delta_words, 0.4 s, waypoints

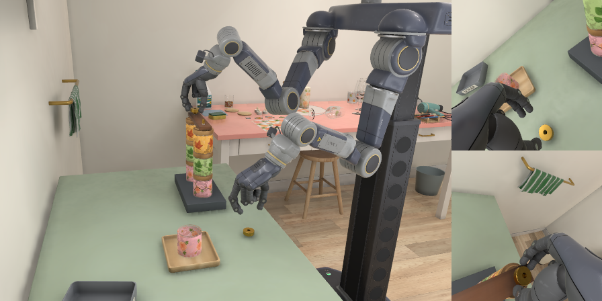R -89 269 1208, 0 100 -1, -83 1 56, 32, tips 15 23 124, 24 70 125, 6 70 125, -10 40 65, -22 39 59. L 76 459 911, 1 100 4, 96 -2 27, 40, tips 15 -19 124, 24 -74 126, 6 -74 125, -10 -41 66, -21 -39 59. Base. Camera 1344, 1 32 95, 100 -3 0

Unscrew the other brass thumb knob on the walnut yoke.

R down 1 tipaway 1 cw 25 close 8t500501500i500493500m500493500r499500501l500500501 L right 0t499500500i500500500m500500500r500500499l499500500 B500500500
